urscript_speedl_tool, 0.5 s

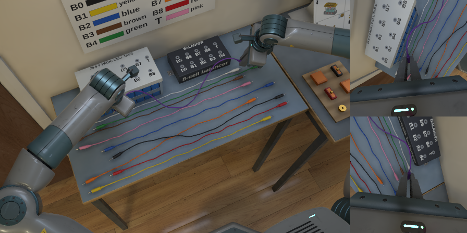R 218 985 709, -15 95 28, 13 -26 96, 9. L -211 938 506, -11 95 30, 80 26 -54, 9. Base. Camera 1101, -2 89 45, 100 3 0

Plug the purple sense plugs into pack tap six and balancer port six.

speedl(in_tool([0.219, 0.039, 0.057, -0.21, 0.81, 0.79]), a=5) # right
rq_move(255) # right
speedl(in_tool([0.158, -0.039, 0.020, 0.20, 0.81, -0.78]), a=5) # left
rq_move(255) # left
set_base([0.000, 0.000, 0.000])
